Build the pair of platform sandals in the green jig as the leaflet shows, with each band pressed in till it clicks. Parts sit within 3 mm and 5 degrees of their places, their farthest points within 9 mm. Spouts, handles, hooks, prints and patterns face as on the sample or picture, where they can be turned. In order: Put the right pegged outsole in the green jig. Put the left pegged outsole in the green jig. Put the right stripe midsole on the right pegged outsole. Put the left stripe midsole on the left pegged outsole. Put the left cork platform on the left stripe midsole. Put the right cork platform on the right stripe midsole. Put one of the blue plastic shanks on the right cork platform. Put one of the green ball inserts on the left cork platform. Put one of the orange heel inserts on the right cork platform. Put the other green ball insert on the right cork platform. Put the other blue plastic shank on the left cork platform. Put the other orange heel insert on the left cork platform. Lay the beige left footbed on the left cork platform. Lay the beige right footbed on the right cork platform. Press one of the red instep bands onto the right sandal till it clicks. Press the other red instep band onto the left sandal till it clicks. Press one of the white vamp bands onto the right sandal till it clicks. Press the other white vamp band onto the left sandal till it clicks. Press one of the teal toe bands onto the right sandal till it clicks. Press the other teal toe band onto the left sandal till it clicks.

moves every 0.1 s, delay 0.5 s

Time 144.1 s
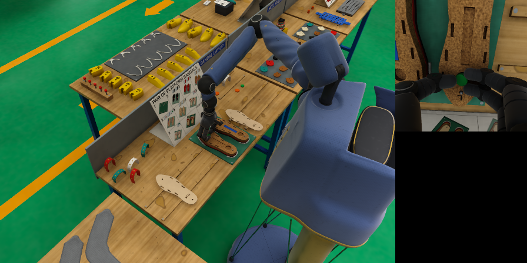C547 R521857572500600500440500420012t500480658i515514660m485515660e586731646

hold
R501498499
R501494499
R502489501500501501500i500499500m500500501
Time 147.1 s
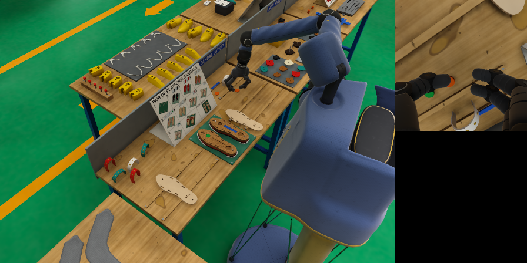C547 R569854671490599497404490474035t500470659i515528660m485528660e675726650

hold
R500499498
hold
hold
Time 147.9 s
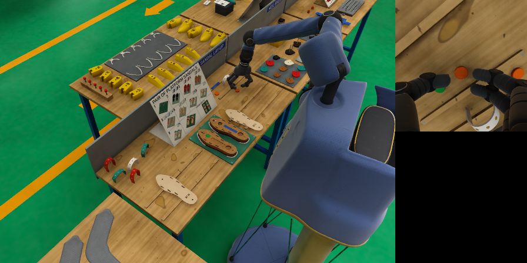C547 R572858678489599498403489478035t500470659i515528660m485528660e676727649

R500512498t500508500i500495500
R500508498i500495500m500495500
Ri500495500m500495500
Ri500495500m500495500
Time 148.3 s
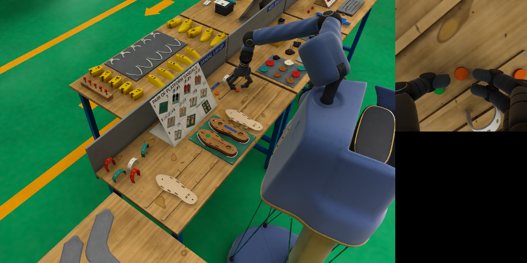C547 R572860678489599498403489478035t500470659i515528660m485528660e675727650

R500501499i500495500m500495500
Rt500497501i500495500m500499500
Rt500500499i500498498m500497498
R501500499t500504498i500496497m500495497
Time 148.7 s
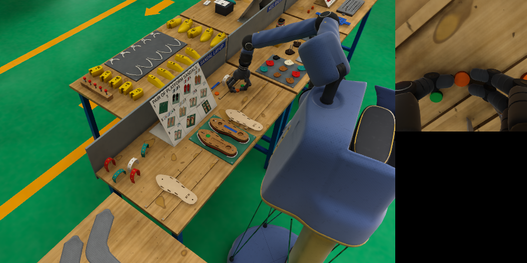C547 R572866677490599498403489478024t500477658i515524660m485523660e673728650

R501498499t500508497i500494496m500493496
R501495499
R501493499t500509497i500493497m500491496
R501492498i500492497
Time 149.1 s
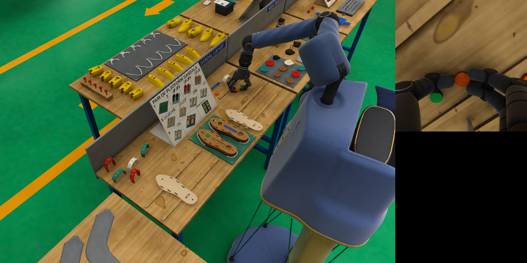C547 R572866677490599498403489478020t500478658i515520661m485520661e673728650

R500494498
hold
hold
hold
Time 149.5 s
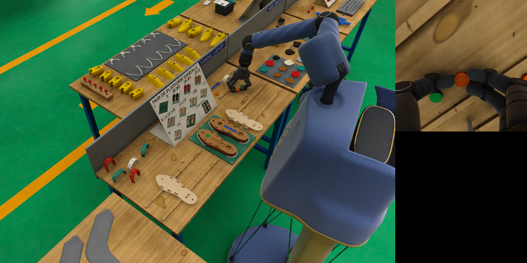C547 R572865678490599498403489478019t500478657i515519660m485520660e673728650

R501493497
R501488492500499500500
R500486479500496499500
R500488465501493499500
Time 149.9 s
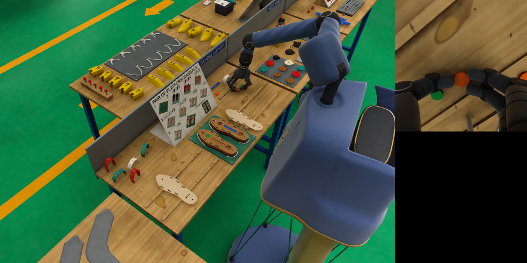C547 R572864677489599498403489478019t500478658i515519660m485520661e674728650

R498492453501491499500e502498500
R498494447501490498500e498497501
R497494445501490498500
R497494445501490499500
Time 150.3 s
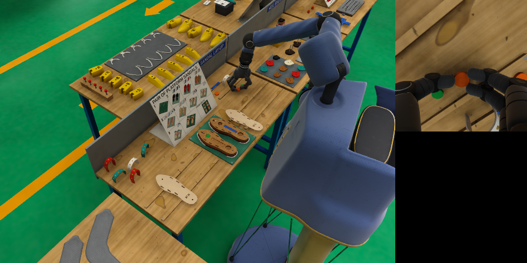C547 R572861675489599498403489477019t500478658i515519660m485520661e675728649

R497494445500489499500
R498494444500489498500
R498495445500490498500
R497495445500490498500e480500506
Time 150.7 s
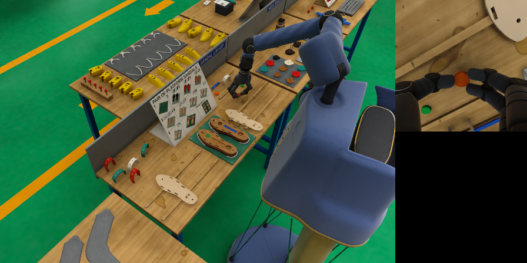C547 R571858655492600499407492463019t500478658i515519660m485520661e677727649

R497494445500489498500e475500506
R497494445500489498500e472500507
R499495445500490498500e467500506
R498494445500490498500
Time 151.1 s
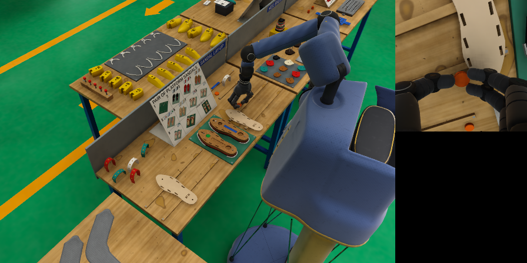C547 R570856631494600499414495449019t500478658i515519660m485520661e673727650

R497494446500490498500
R498495447500490498500
R498497453500491499500
R499499461500492499500e461503500
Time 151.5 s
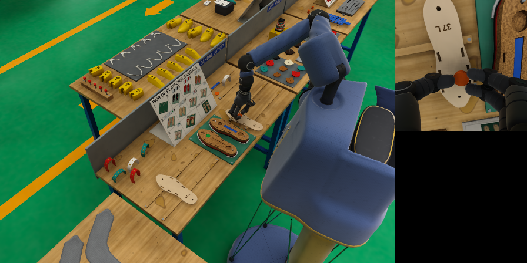C547 R568854607497600500424497436019t500478659i515519660m485519660e661727653

R499503475499495499500e476503499
R499506488
R501505496
hold
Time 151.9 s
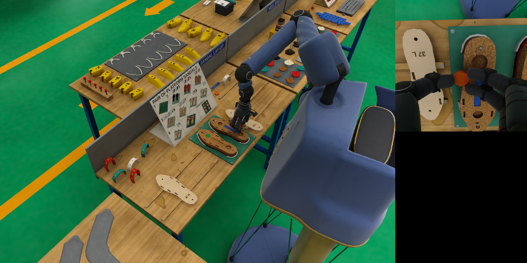C547 R567852584499600500434500425019t500478659i515519660m485519660e641729655

hold
hold
R498501499501500500500
R498503500t500507496i500494497m500494497
